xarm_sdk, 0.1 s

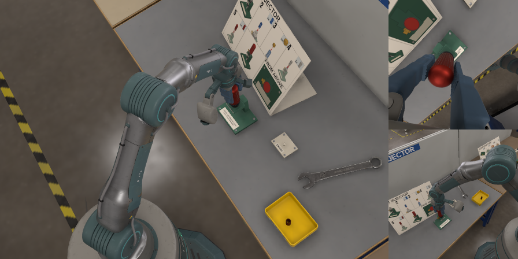R 485 378 169, 0 0 -100, -78 -63 0, 40. Base. Camera 347 -415 1680, -1 43 -90, 94 -31 -16
arm.set_servo_cartesian([485.0, 377.5, 169.1, -180.0, 0.1, -51.2])
arm.set_gripper_position(378)
base.move(0.0, 0.0, 0.0)

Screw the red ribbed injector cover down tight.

arm.set_servo_cartesian([485.8, 377.2, 169.5, -180.0, 0.1, -51.2])
arm.set_gripper_position(0)
base.move(0.0, 0.1, 0.0)
